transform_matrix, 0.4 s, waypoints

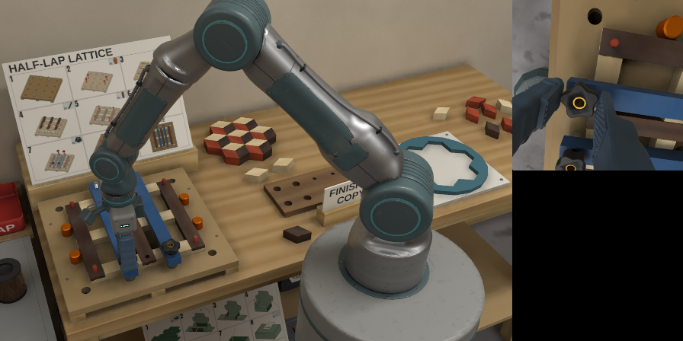R 357 427 97, 0 1 -100, 99 -12 0, 40. Base. Camera -655 604 1077, 72 -34 -60, -41 -91 2
matrix: 0.121 0.993 0.001 0.357 0.993 -0.121 0.008 0.427 0.008 0.000 -1.000 0.097; gripper: 0.040
base: 0.000 0.000 0.000

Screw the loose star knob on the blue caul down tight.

matrix: 0.222 0.975 0.001 0.357 0.975 -0.222 0.007 0.426 0.007 0.000 -1.000 0.097; gripper: 0.050
